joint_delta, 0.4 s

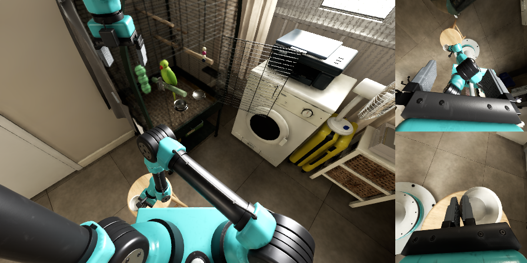R joints -48 97 108 -71 -40 -44, 202 319 534, -54 55 -63, 45 83 34, 9. L joints -25 9 98 -18 83 29, 486 213 1256, 0 0 -100, 0 -100 0, 94. Camera 43 -1 1492, 59 0 -81, -1 -100 0

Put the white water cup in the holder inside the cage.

R502472526494501504491
